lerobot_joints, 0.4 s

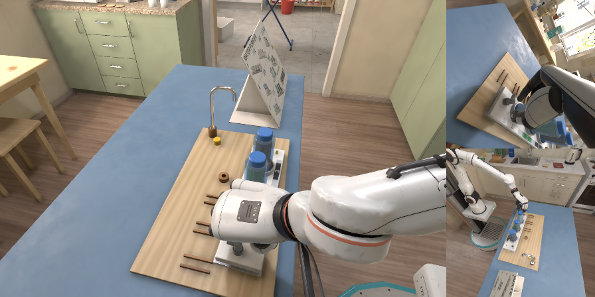R joints -13 0 121 -60 43 31, 589 7 105, -3 -38 -92, 100 -4 -1, 14, tips 22 41 177, 22 90 179, 9 62 106, -14 57 94, -30 56 85. Torso joints 366. Base. Camera 543 294 606, 22 -72 -66, -96 -28 -2
{"j1.pos": -12.8, "j2.pos": -0.3, "j3.pos": 120.8, "j4.pos": -60.2, "j5.pos": 42.6, "j6.pos": 31.0, "grip.pos": 10, "thumb_x.pos": 21.5, "thumb_y.pos": 40.7, "thumb_z.pos": 177.0, "index_x.pos": 21.6, "index_y.pos": 90.1, "index_z.pos": 178.6, "middle_x.pos": 9.1, "middle_y.pos": 62.1, "middle_z.pos": 105.5, "ring_x.pos": -14.0, "ring_y.pos": 56.7, "ring_z.pos": 94.2, "little_x.pos": -30.5, "little_y.pos": 55.6, "little_z.pos": 84.6, "t1.pos": 366.4, "forward.pos": 0.0, "left.pos": 0.0, "turn_left.pos": 0.0}

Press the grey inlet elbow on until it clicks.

{"j1.pos": -12.7, "j2.pos": 0.1, "j3.pos": 120.5, "j4.pos": -60.2, "j5.pos": 42.4, "j6.pos": 31.1, "grip.pos": 1, "thumb_x.pos": 21.6, "thumb_y.pos": 48.6, "thumb_z.pos": 176.9, "index_x.pos": 23.4, "index_y.pos": 78.7, "index_z.pos": 178.7, "middle_x.pos": 8.9, "middle_y.pos": 62.4, "middle_z.pos": 105.0, "ring_x.pos": -14.1, "ring_y.pos": 56.7, "ring_z.pos": 94.1, "little_x.pos": -29.7, "little_y.pos": 55.7, "little_z.pos": 84.2, "t1.pos": 366.4, "forward.pos": 0.0, "left.pos": 0.0, "turn_left.pos": 0.0}
